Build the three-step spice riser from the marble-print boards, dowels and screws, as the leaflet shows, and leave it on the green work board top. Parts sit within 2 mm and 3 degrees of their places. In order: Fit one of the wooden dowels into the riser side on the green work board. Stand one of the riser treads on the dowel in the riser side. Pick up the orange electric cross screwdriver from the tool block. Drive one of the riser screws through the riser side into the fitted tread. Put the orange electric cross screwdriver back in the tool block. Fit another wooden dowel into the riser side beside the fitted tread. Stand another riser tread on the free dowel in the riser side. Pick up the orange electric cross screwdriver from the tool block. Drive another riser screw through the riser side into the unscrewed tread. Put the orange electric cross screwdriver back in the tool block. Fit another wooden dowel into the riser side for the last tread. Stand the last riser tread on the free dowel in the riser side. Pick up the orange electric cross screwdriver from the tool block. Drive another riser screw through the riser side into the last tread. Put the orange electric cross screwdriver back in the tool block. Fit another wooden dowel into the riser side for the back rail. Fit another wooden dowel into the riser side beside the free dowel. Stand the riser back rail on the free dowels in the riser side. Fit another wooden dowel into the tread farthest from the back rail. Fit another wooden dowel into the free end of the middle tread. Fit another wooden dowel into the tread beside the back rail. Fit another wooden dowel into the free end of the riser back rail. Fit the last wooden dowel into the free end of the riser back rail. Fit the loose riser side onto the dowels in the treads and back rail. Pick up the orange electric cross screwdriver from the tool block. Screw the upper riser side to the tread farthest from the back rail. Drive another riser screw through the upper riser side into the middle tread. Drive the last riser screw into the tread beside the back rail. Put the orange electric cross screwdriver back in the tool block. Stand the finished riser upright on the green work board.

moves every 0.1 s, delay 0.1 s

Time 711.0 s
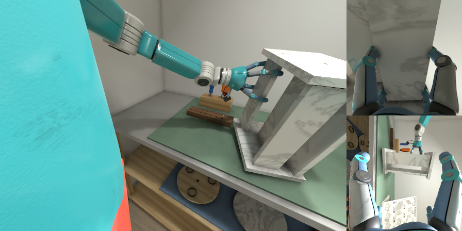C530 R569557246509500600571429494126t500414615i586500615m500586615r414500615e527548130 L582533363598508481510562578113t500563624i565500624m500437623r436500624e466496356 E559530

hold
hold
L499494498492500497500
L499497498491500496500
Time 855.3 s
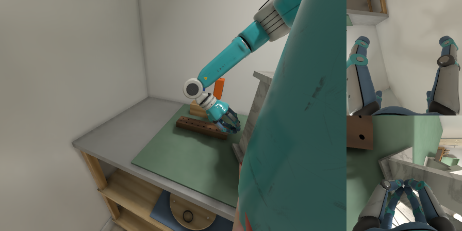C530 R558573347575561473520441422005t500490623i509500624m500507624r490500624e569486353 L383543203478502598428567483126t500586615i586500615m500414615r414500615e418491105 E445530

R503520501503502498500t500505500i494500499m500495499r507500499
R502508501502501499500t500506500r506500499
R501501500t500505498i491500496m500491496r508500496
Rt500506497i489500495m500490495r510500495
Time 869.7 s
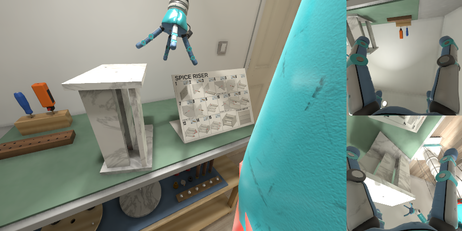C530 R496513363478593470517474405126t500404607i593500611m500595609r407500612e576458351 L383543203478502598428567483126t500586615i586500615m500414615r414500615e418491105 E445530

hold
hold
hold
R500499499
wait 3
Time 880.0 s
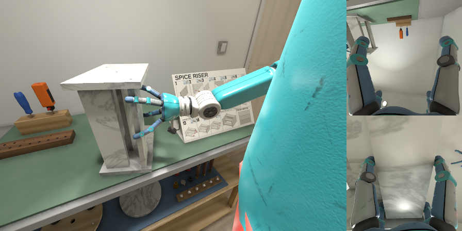C530 R473543333401500487510429430126t500425622i576500621m500575622r424500621e590509337 L383543203478502598428567483126t500586615i586500615m500414615r414500615e418490105 E445530

Rt500502501i494500501m500495501r505500501
Rt500503500i499500500m500499500r502500500
Rt500503500i501500500r499500500
Rt500503500
Rt500505500
Ri501500500
Rt500502500i499500500m500498501
Rt500517504i470500506m500469505r529500506
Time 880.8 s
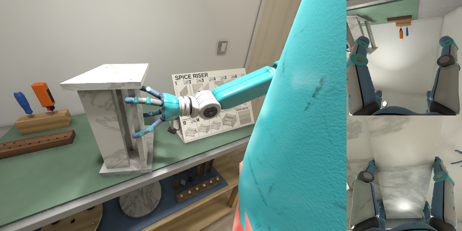C530 R473543333401500487510429430125t500433623i575500622m500572623r426500623e590509337 L383543203478502598428567483126t500586615i586500615m500414615r414500615e418490105 E445530

Rt500537502i439500501m500440497r559500501
Rt500552495i422500486m500423482r577500486
Rt500552493m500427481
Ri428500485
Rt500550494r569500486
hold
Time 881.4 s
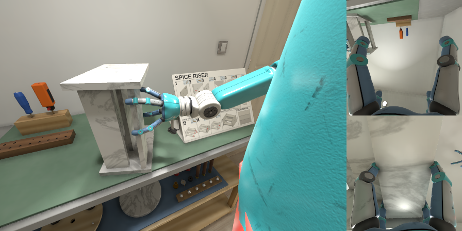C530 R473543333401500486510429430114t500437624i565500625m500564624r437500625e590509337 L383543203478502598428567483126t500586615i586500615m500414615r414500615e418490105 E445530

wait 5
R498496500500500498500
R496493500500500496500t500550493i429499485m501428480r569499486
R491487501501500492500i429499485m501428481r569499486
R488483502502500488500i429499485m501428480r568499486
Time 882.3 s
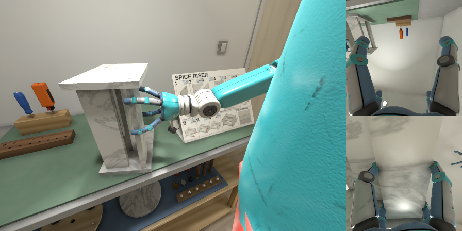C530 R472543332401502486508429430114t500437624i565500625m500564624r437500625e590508337 L383543203478502598428567483126t500586615i586500615m500414615r414500615e418490105 E445530

R486481502502500485500i429499485m502428481r568499486
R485481502502500483500i429499485m502428481r568499486
R484481502502501482500i429499485m502428481r568499486
R483483503502502481500i429499485m502428481r568498486
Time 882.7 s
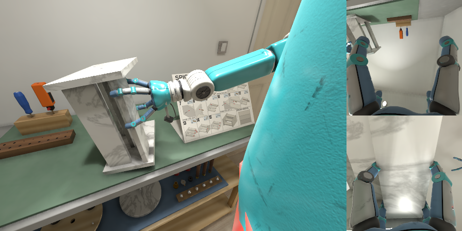C530 R466538333403521485496430428114t500437624i565500625m500564624r437500625e586500343 L383543203478502598428567483126t500586615i586500615m500414615r414500615e418490105 E445530

R482486503503502480500i429499485m502428480r568498486
R481489503503501480500i429498485m502428480r568498486
R482492503502501481500t500551493i429498485m502428480r568498486
R483495504502502481500i429498485m502428480r568498486
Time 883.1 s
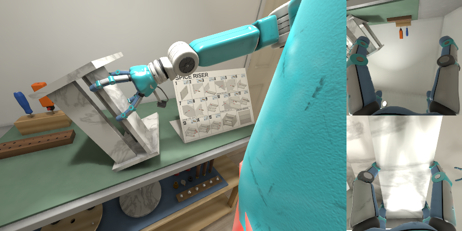C530 R458534334412546486479436426114t500437624i565500625m500564624r437500625e574490351 L383543203478502598428567483126t500586615i586500615m500414615r414500615e418490105 E445530

R483499504503502481500i429498485m502428480r568498486
R482502503503501480500i429498485m503428480r568498486
R482506503502501479500i429498485m503428480r568498486
R482509503502502479500i429498485m503428480r568497486
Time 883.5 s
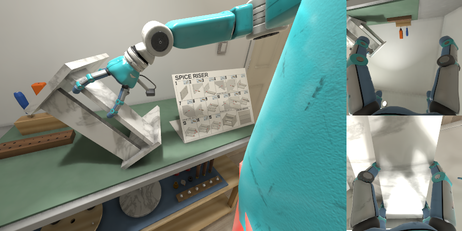C530 R449534335426566488464446424114t500437624i565500625m500564624r437500625e559487355 L383543203478502598428567483126t500586615i586500615m500414615r414500615e418490105 E445530

R484512503503502480500i429498485m503428480r568497486
R484514503503501480500i429498485m503428480r568497486
R484516503503501481500i429498485m503428480r568497486
R486518504503501483500i429498485m503428480r568497486
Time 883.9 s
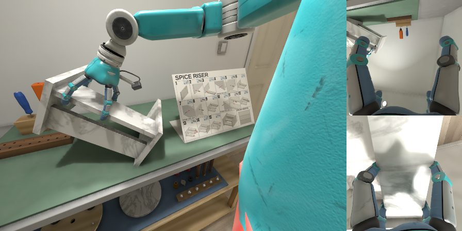C530 R441540336449585490450461423113t500437624i565500625m500564624r437500625e540487355 L383543203478502598428567483126t500586615i586500615m500414615r414500615e418490105 E445530

R487517503502501484500i429497485m503428480r568497486
R487517502502501485500i429497486m503428481r568497487
R486518501503501487500i429497485m503428481r568497487
R486517501503501487500i429497485m503428481r567497487
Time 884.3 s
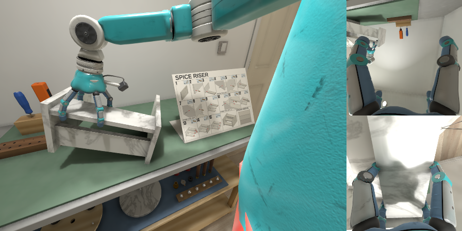C530 R435550337474596493442478422114t500437624i565500625m500564624r437500625e521489350 L383543203478502598428567483126t500586615i586500615m500414615r414500615e418490105 E445530

R487515501502501489500i429497485m503428481r567497487
R489514500502501491500i429497485m504428481r567497487
R491510500502501494500i429497485m504428481r567497487
R493506500502501496500i429497485m504428481r567497487
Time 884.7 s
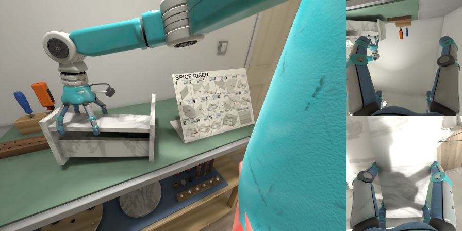C530 R430559337493600495439492421114t500437624i565500625m500564624r437500625e505492341 L383543203478502598428567483126t500586615i586500615m500414615r414500615e418490105 E445530

R494503500501501497500i429497485m504428481r567497487
R495502499501501499500t500552493i429497485m504428481r567497487
R498500499501501500500i429497485m504428481r567497487
R499498500i429497485m504428481r567496487
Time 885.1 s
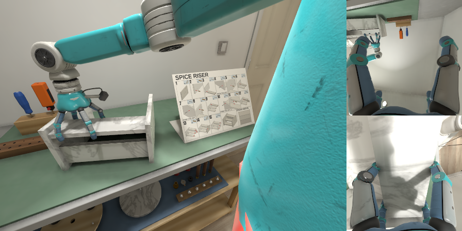C530 R427564337501600496438498421114t500437624i565500625m500564624r437500625e498493334 L383543203478502598428567483126t500586615i586500615m500414615r414500615e418490105 E445530

Ri429497485m504429481r567496487
Ri429497485m504429481r566496487
Ri429497485m504429481r566496487
Ri429497485m504429481r566496487
Ri429497485m504429481r566496488
Ri429496485m504429481r566496488
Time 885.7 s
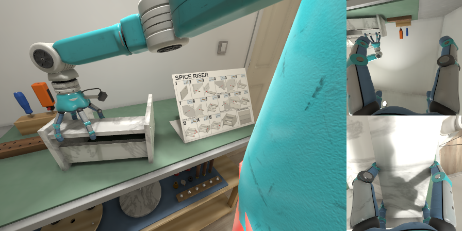C530 R426564337501600497438498422114t500437624i565500625m500564624r437500625e497493334 L383543203478502598428567483126t500586615i586500615m500414615r414500615e418490105 E445530

Ri429496485m504429481r566496488
Ri429496485m504429481r566496488
R501496500500500500500i429496485m504429481r566496488
Ri429496485m504429481r566496488
Ri429496485m505429482r566496488
Ri429496485m505429482r565496488
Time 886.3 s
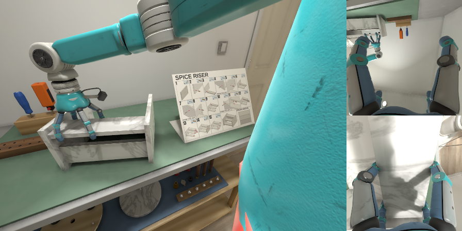C530 R426564337502600496438498422114t500437624i565500625m500564624r437500625e496493333 L383543203478502598428567483126t500586615i586500615m500414615r414500615e418490105 E445530

R501495499500500500500i429496486m505429482r565496489
Ri429496486m505429482r565496489
Ri430496486m505429482r565496489
Ri430496486m505429482r565495489
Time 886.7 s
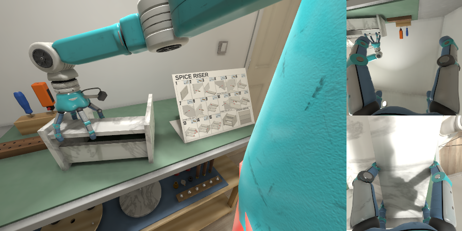C530 R427564337502600496438498422114t500437624i565500625m500564624r437500625e496493333 L383543203478502598428567483126t500586615i586500615m500414615r414500615e418490105 E445530

Rt500551494i432498488m503431484r563497491
R501498499t501525502i466498502m503465501r531498502
Rt500499500i500500501m500500501r500500501
Rt500498500i501500501m500501501r499500501
Rt500498500i501500500m500501501r499500501
Rt500498500i501500500m500501501r499500500
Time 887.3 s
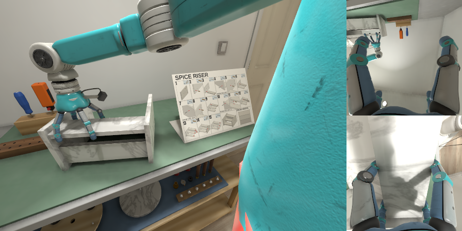C530 R426564337502600497438498422120t500434624i570500624m500568624r432500624e496493333 L383543203478502598428567483126t500586615i586500615m500414615r414500615e418490105 E445530

Rt500490498i507500496m500507498r493500497
Rt500485494i514500492m500513494r486500492
Rt500487494i516500490m500514493r484500491
Rt500495497i508500495m500507496r490500494
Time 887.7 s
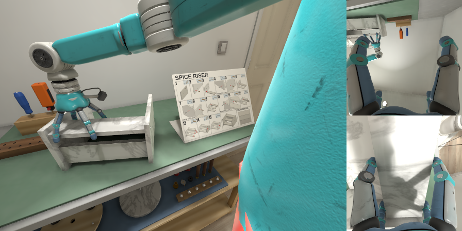C530 R426564337502600496438498422126t500424622i576500621m500575622r426500622e496493333 L383543203478502598428567483126t500586615i586500615m500414615r414500615e418490105 E445530

Ri500500501m500501499r499500500
Rt500502501i496500503r504500502
R501499500i496500503
Rm500499500
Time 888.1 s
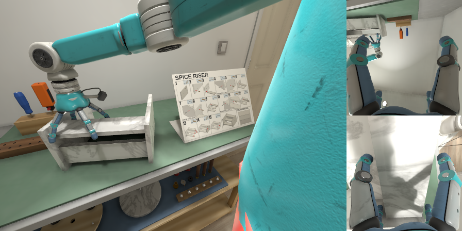C530 R426564337502600496438498422126t500419618i583500618m500581619r418500618e496493333 L383543203478502598428567483126t500586615i586500615m500414615r414500615e418490105 E445530

hold
hold
hold
R501496499
R500492499501500502500
